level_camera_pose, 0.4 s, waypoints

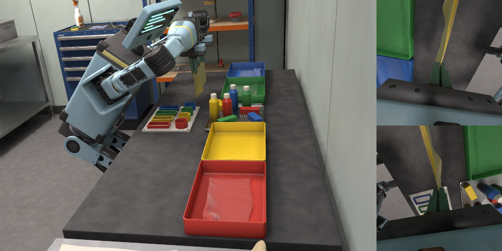R -9 457 1693, 1 100 0, 98 -1 -21, 3. L 35 456 1890, 0 100 1, -98 0 21, 2. Base. Camera 618, -3 39 92, 100 8 0
R498614673501600500598499479003 L509614722500600501402500521002 B500500500

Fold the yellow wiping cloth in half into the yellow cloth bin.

R504610671501600500598499483006 L513610721501600501402501517000
